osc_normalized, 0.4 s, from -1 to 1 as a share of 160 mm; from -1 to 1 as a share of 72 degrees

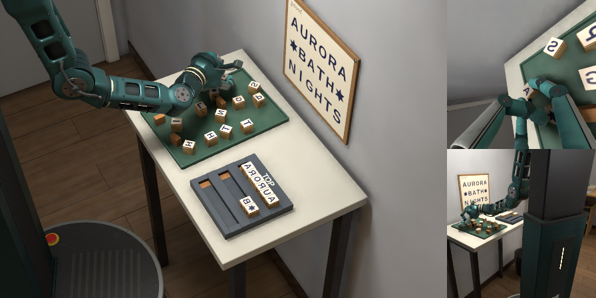R 474 247 51, 42 66 -63, -37 -52 -78, 38, tips 0 31 108, 20 12 156, -24 14 152. Base. Camera 391 -1190 1357, 4 67 -74, 100 -8 -2

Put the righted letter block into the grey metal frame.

[-0.013, 0.019, 0.076, -0.070, -0.098, 0.307, 0.47, 0.000, -0.009, -0.012, 0.019, 0.012, -0.020, 0.000, 0.000, 0.000, 0.000, 0.000, 0.000]
